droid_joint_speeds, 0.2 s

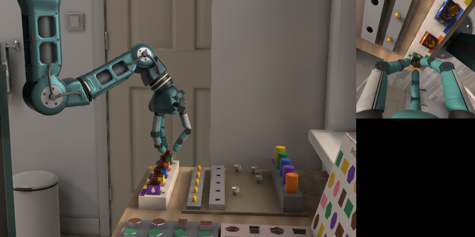R joints -36 -7 121 -23 -81 -146, 348 141 78, 0 0 -100, -100 3 0, 25, tips 0 -21 152, 18 10 152, -18 10 152. Torso joints 704. Base. Camera 471 -1232 422, -7 98 -19, 100 7 0

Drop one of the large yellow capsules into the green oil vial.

[0.11, 0.24, -0.06, -0.13, -0.26, 0.15, 0.83, 0.000, 0.000, 0.000, 0.000, 0.000, 0.000, 0.000, 0.000, 0.000, 0.000, 0.000, 0.000, 0.00]
